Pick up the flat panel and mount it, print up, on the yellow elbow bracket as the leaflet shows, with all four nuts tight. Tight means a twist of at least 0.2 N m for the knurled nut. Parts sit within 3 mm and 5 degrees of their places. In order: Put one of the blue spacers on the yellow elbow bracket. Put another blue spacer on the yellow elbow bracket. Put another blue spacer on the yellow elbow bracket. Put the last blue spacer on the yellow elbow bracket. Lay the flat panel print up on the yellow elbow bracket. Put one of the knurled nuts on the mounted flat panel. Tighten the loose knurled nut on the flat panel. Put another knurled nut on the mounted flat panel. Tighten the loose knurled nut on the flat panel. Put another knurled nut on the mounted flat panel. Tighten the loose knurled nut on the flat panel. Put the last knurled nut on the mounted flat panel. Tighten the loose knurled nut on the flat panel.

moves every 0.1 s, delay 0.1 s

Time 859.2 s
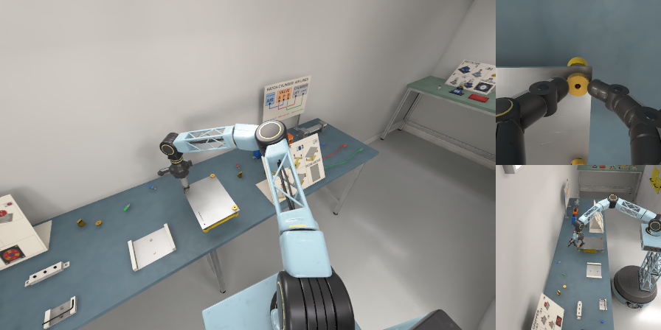C542 R419698431500600500466500594020t500477675i530609669m500520678r470608669e527600401

R501502500499542500500e498493498
R501502500499543500500e498493498
R501502500500543500500
R501502499500543500500e497492498
R501502499500543500500
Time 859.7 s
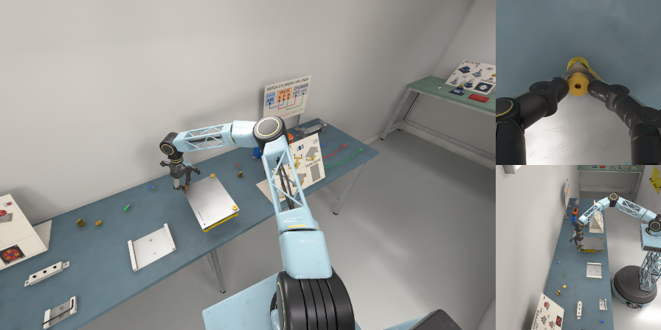C542 R419697431500600500534500594019t500477675i530609669m500520678r470608669e526596400

R501502499500543500500e498493498
R501502499500542500500
R501502499499543500500
R501502499499544500500e495489496
R501502499500540500500
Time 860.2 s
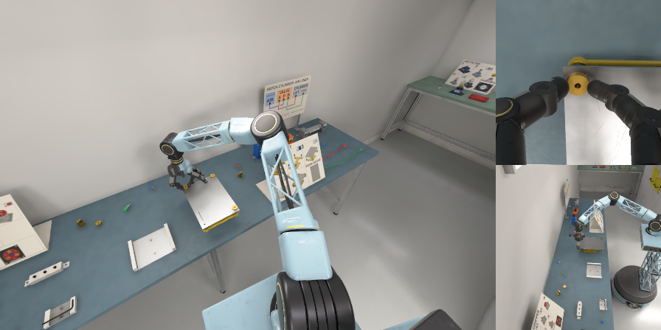C542 R419697431500600500594500535019t500477675i530609669m500520677r470608669e524590398

R501502499500528500500e497494498
R501502499500517500500
R501503500500512499500t500509497i500499500m500485494
R501503499500511499500e493492496
R500504498499510499500e483477489
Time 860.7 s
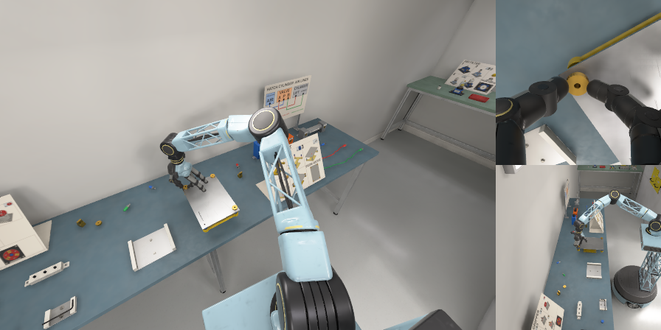C542 R419697431500600501600500494019t500477675i530608670m500520677r470608669e522586396

R501504498499510500500i500502499m500486495r500501499e471459479
R501503499500511499500e465456474
R501504499500511499500e465464474
R502504499499511499500t500510497m500485495e467471476
R502504499499511499500e469476477
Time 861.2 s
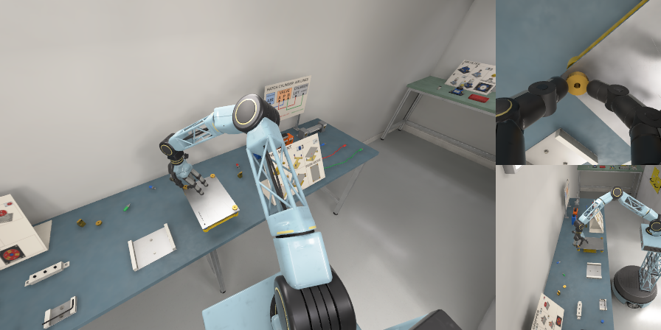C542 R419697431500600500597501474020t500476675i530610669m500519677r470609668e507567385

R502504499500513499500t500512496i500499501m500484494r500499501e465478474
R502505499500516499500e459479469
R502505499500518499500e455482467
R503505499499519499500e455487467
R503505500499519499500e456492468
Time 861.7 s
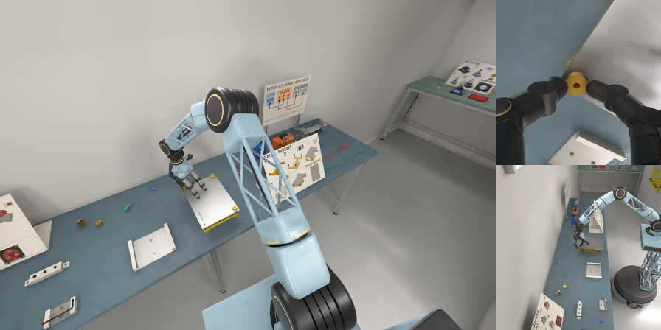C542 R419697431499600500586501448019t500476675i530609669m500519677r470608669e487557370

R503505500500519498500e457496468
R503506500500520498500e456500468
R504506500500520498500e456504467
R504506500499520498500e455509467
R504506500499520498500e454514466
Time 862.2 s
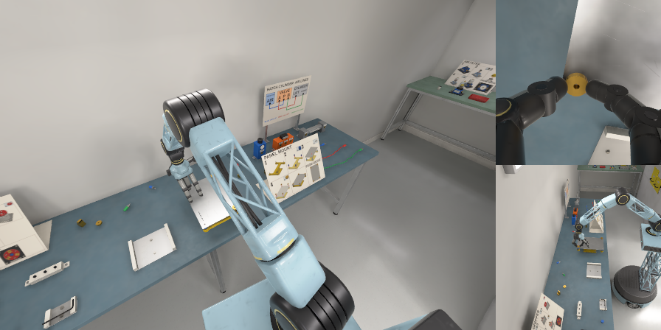C542 R419697431499600500565501424019t500476675i530609669m500518677r470608669e471555356

R505506500500519499500e455517467
R505506500500516499500e461519470
R504506500500509498500e475515482
R504505501500503498500e489509494
Re497504500
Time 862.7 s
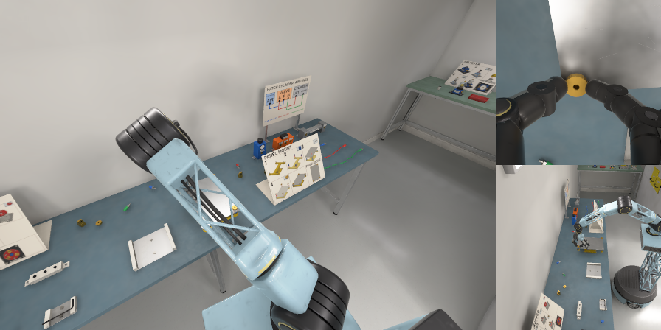C542 R419697431499600500540501408019t500476675i530609669m500518677r470608669e452561341

hold
R503505500t500508498m500489497
R503505500499498499500t500502499m500497499e496505499
R504505500499495499500t500499500m500501500e494506497
R503505500500487499500e495505498
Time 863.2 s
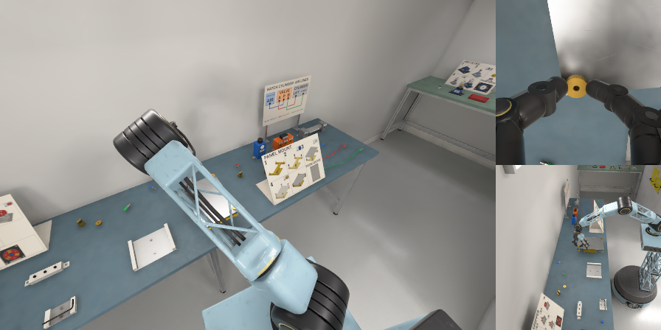C542 R419697431500600500540501408019t500476675i530609669m500519677r470608669e451562341

R501504499500478500500m500501500e501500502
R500501499500465500500t500499500e509495508
R500500499499455500500t500497500m500503500
R499501498499450500500m500503500
R499501497499448500500
